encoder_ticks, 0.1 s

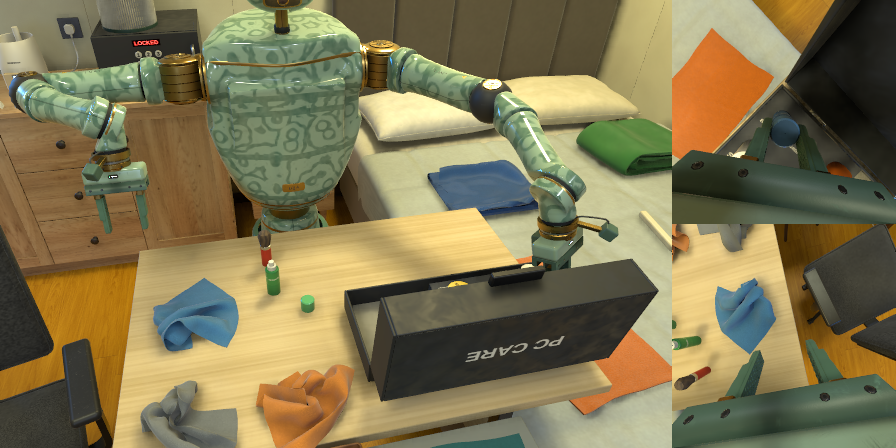R joints 109 88 -93 133 -128 100 -166, 402 -369 195, 27 0 -96, 1 -100 0, 60. L joints 101 39 -106 46 -112 80 -161, 678 447 120, 23 15 -96, 54 -84 0, 33. Torso joints 271. Base. Camera 1304 -125 811, -79 16 -59, 20 98 0
3293,3051,984,3564,596,3183,165,60,3201,2494,845,2573,771,2958,217,33,271,0,0,2048

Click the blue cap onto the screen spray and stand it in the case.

3293,3051,984,3564,596,3183,165,60,3194,2494,846,2574,771,2949,222,22,271,0,0,2048
